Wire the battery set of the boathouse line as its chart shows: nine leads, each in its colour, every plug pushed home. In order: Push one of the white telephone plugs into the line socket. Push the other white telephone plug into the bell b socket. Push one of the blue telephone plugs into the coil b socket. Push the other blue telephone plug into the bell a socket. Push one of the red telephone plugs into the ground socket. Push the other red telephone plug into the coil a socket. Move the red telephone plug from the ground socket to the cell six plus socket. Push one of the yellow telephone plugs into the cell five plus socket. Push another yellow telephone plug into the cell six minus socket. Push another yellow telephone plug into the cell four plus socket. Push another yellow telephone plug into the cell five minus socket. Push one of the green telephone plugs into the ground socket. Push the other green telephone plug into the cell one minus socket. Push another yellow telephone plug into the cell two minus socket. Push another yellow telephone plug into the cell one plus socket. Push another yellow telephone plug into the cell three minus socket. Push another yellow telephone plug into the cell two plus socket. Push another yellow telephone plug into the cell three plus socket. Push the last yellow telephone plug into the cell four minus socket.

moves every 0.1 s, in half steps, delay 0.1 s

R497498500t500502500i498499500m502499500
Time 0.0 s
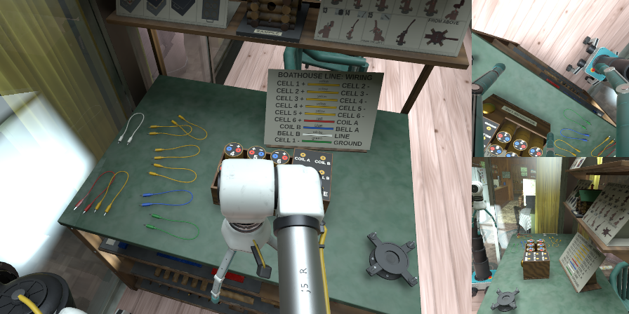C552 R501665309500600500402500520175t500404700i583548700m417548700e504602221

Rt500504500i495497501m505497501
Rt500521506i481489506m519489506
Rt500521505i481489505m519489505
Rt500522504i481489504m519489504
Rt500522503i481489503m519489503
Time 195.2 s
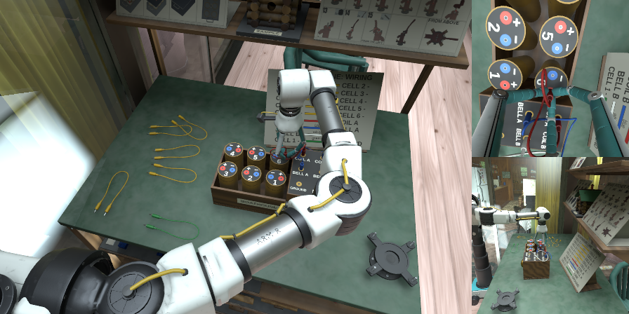C552 R536705413503600499557499582005t500490698i507505698m494506699e544632325

R501498499t500495499i502500497m498499497
R500498497t500480501i519510501m480509501
Rt500478502i522513502m477512502
R497492494t500478503i519511503m480511503
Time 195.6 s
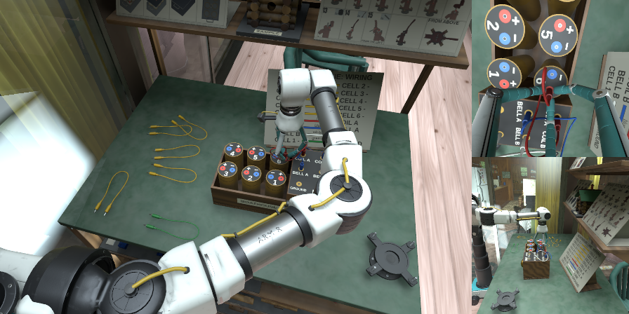C552 R536705413503600499557499582027t500479698i517510698m483510698e544631325

R496476496t500485502i506504501m492504501
R497456497t500490501m497502500
R497434497503500500500t500499499i498499499m501499499
R497424497t500513498i488493497m513493497
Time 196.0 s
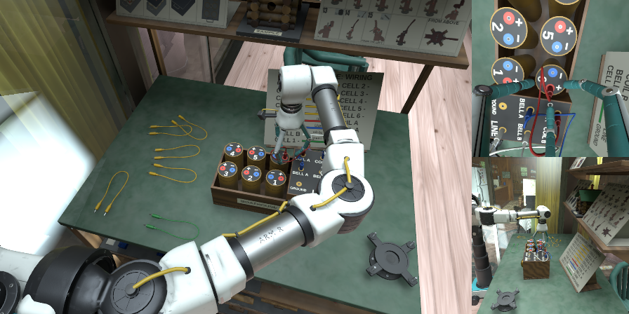C552 R536701413503600499557499582058t500460700i529517700m471517700e544630325

R497420497503500500500t500502500i500499500m500499500
R497420497503500500500t500503501i503501501m497502501
R497420497t500499501
R497418497503500500500
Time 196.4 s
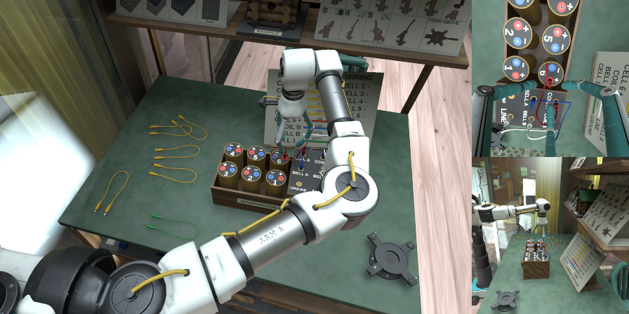C552 R536689413503600501557498582051t500466700i527515699m473516699e544626324

R497418497
R497420497503500500500
R497420497501500501500
R497422497503500503500
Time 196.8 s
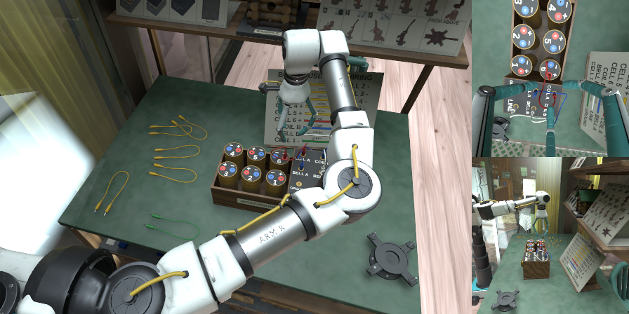C552 R536675413503600502557497582052t500467700i528516699m472516700e544622324

R497426497
R496438499503500500500
R497458497
hold
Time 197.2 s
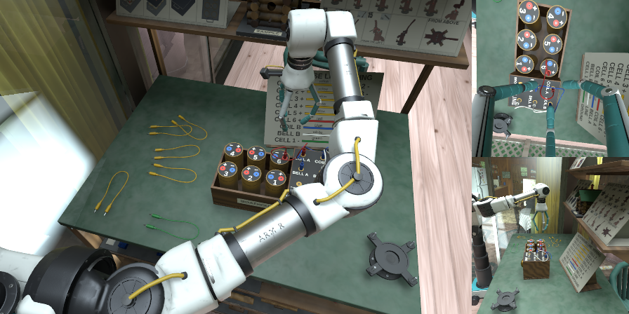C552 R536664413501600504557496582052t500467700i528516699m472516700e543617325

hold
hold
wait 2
R457506493497498500500t500506500i495497500m505497500
R417514490496496502500t500512500i490495500m510494500
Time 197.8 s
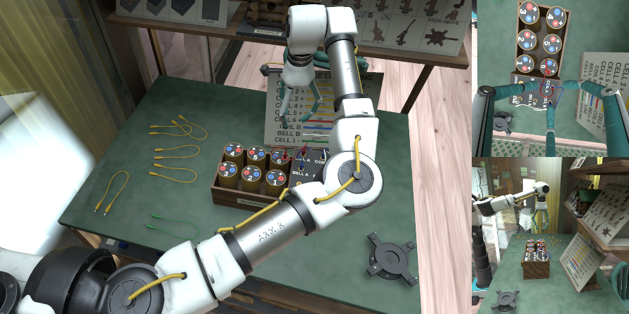C552 R536662413502600504557496582052t500467700i528516699m472516700e543616325

R375522486493494502500t500513500i489494500m510494500e491508519
R356524483492492503500t500503499i497499499m503498499e486506528
R348526480489492503500t500507498i491495498m509495498
R345528480489492503500t500501500i500499500m500499500
